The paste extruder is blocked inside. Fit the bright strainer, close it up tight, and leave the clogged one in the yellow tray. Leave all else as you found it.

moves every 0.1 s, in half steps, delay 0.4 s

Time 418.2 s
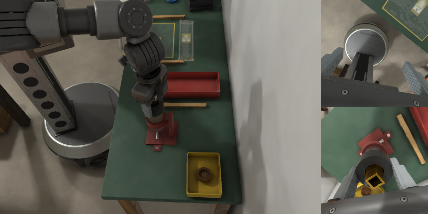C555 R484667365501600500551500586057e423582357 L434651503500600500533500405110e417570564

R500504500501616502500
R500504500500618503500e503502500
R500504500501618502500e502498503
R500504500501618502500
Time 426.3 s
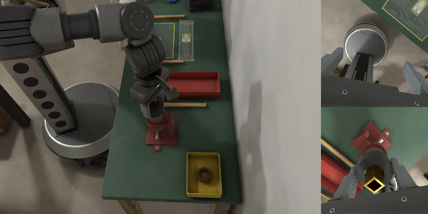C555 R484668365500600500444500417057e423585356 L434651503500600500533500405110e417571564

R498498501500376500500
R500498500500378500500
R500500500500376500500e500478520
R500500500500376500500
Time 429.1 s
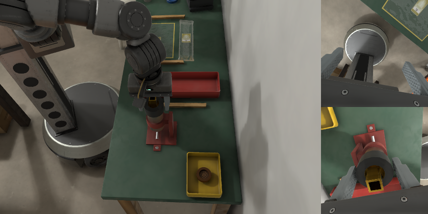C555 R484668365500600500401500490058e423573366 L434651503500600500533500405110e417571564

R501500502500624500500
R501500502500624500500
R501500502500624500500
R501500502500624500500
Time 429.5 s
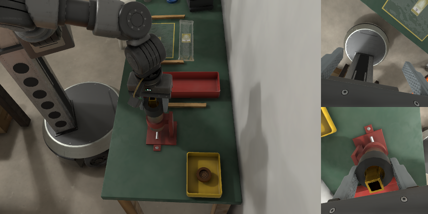C555 R484668365500600500406500534057e423575364 L434651503500600500533500405110e417571564

R500500500500626500500
R500500500500624500500
R500500500500624500500
R502500499500624500500
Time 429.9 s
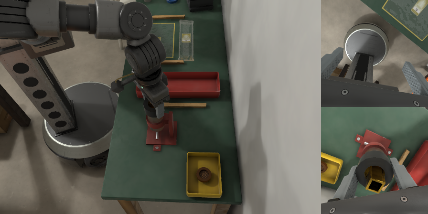C555 R483668365500600500463500593057e423579360 L434651503500600500533500405110e417571564

R502500499500624500500e502504499
R502500499500624500500
R502500499500626500500e502500499
R502500499500624500500e501496502
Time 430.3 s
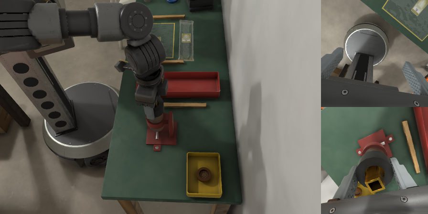C555 R483668365500600500544500590057e423583357 L434651503500600500533500405110e417571564

R502500499500624500500
R500500497500624500500e501498504
R500500497500624500500e501496504
R499500498498626501500
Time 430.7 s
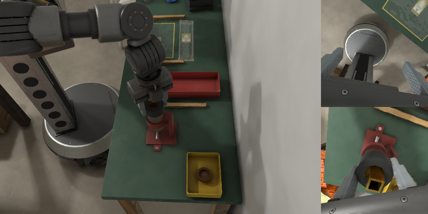C555 R484668366500600500596500527057e423583356 L434651503500600500533500405110e417570564

R499500498498624501500e503500500
R499500498500622500500e502496503
R499500498500624500500
R499500498500624500500e501496504
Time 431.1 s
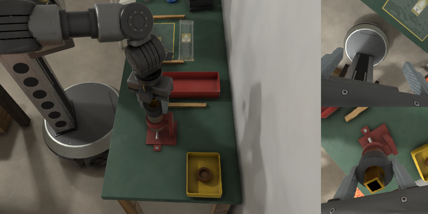C555 R484668366500600500584500446057e423584356 L434651503500600500533500405110e417570564

R499500498501624502500
R497500500501624502500e502504499
R498500501501618502500
R498500501501578502500
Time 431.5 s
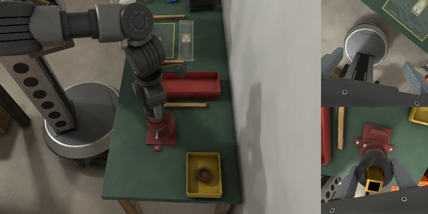C555 R484669365500600500517500401057e423584356 L434651503500600500533500405110e417571564

R498500501501534502500
hold
hold
hold
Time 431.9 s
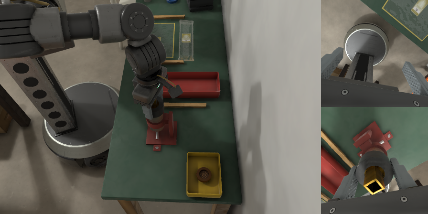C555 R484669365500600500450500413057e423585356 L434651503500600500533500405110e417571564

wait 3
R497500502
hold
hold
R497500502500498500510
R497500502500492500500
R497500502501456502500
R497500502501418502500
R500498500500394500500
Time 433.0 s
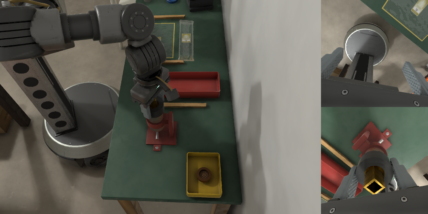C555 R484669365500600500444500417057e423585355 L434651503500600500533500405110e417571564

R500498500500388500500
R500498500500388500500
R500500500500388500500e498478517
R500500500502388499500
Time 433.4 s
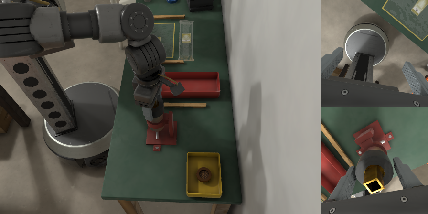C555 R483669366500600500476500403067e423584356 L434651503500600500533500405110e417571564

R500500500502388499500
R500498500500388500500
R500498500499388498500
R500500500500388500500
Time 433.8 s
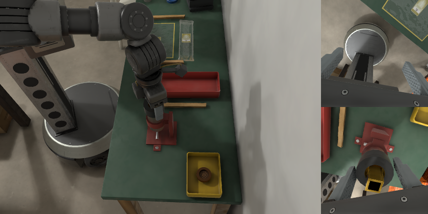C555 R483669365500600500550500413067e423581359 L434651503500600500533500405110e417571564

R500500500500388500500e502480522
R500500500500388500500e501488512
R498498501500388500500e497496502
R500500503502388499500
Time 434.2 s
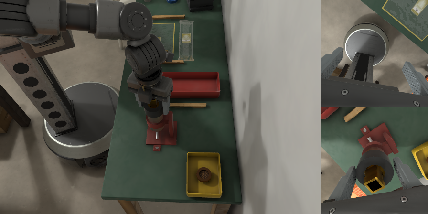C555 R483669365500600500596500471067e423577362 L434651503500600500533500405110e417571564

R500500500502388499500e498498501
R500500500500390500500e499500498
R500498500500390500500
R500500500500388500500e500504497
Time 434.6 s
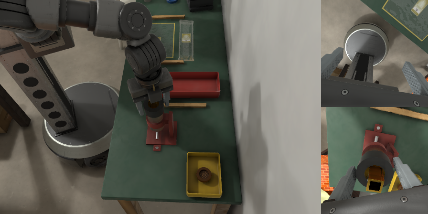C555 R483669365500600500589500545067e423575364 L434651503500600500533500405110e417570564

R500498500500394500477
R500500500500430500500
R500500500500476500500
R498500501500536500500
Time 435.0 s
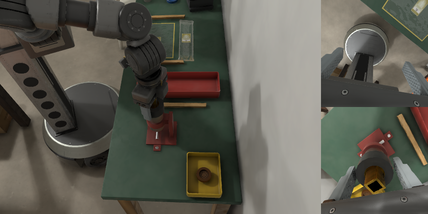C555 R484669365500600500525500597067e423574365 L434651503500600500533500405110e417571564

R498500501500584500500
R500500500500610500500
R500500500500618500500
R500500500500618500500
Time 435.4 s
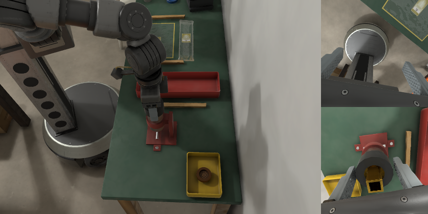C555 R484669365500600500498500600067e424574365 L434651503500600500533500405110e417571564

R500500500500618500500
R500500500500618500500
R500500500500618500500
R500500500500618500500
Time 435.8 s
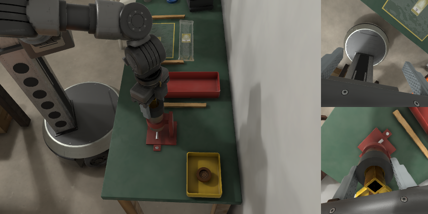C555 R483669365500600500571500570058e423579361 L434651503500600500533500405110e417571564

R500500500500616500500
R499500498500616500500e502506496
R497500500500618500500e502496503
R497500500498618501500
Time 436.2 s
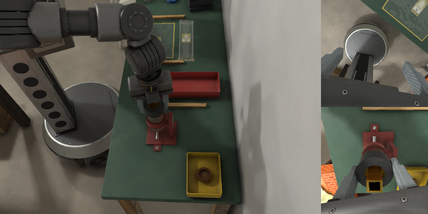C555 R484669366500600500600500498058e423583357 L434651503500600500533500405110e417571564

R497500500498618501500e501500502
R497500500500618500500e501498504
R497502500500610500500
R497500500500574500500
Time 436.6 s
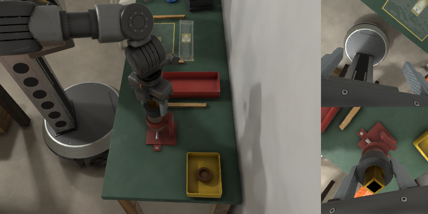C555 R484669365500600500569500428058e423584356 L434651503500600500533500405110e417570564

hold
R498500501500510500500
hold
hold
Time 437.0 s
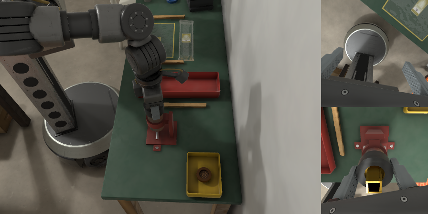C555 R484669365500600500511500401058e423584356 L434651503500600500533500405110e417571564

hold
R497500500500504500516
hold
hold
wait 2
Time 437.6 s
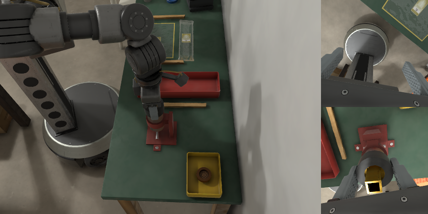C555 R484669365500600500505500400058e423584356 L434651503500600500533500405110e417571564

R498500501
hold
hold
hold
R500498500
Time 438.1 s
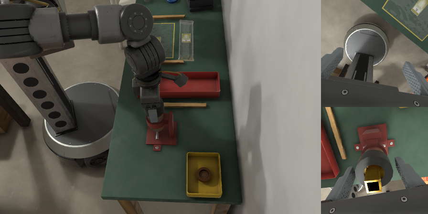C555 R483669365500600500504500400074e423585356 L434651503500600500533500405110e417571564

R500490500
R501478502
R501458502
R498434501
R498418501
R498410501
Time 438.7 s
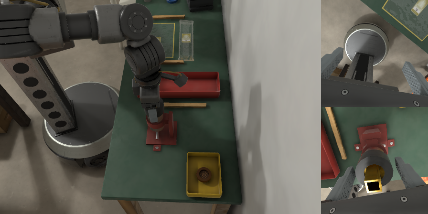C555 R483668365500600500504500400074e423584356 L434651503500600500533500405110e417571564

R501422502
R501444502
R500470500
R499488498
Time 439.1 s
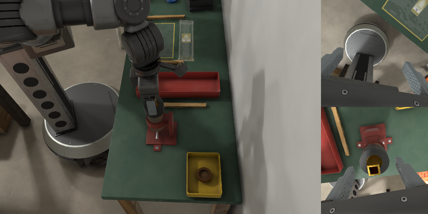C555 R483655365501600500504500400074e420576362 L434651503500600500533500405110e417571563

hold
R500500500
hold
hold
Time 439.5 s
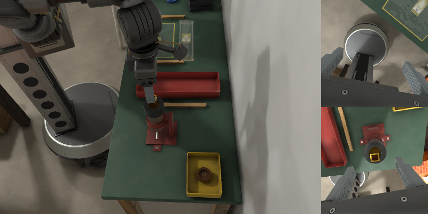C555 R483645366500600500504500400074e420571367 L434651503500600500533500405110e417571564

hold
hold
R502500499
hold
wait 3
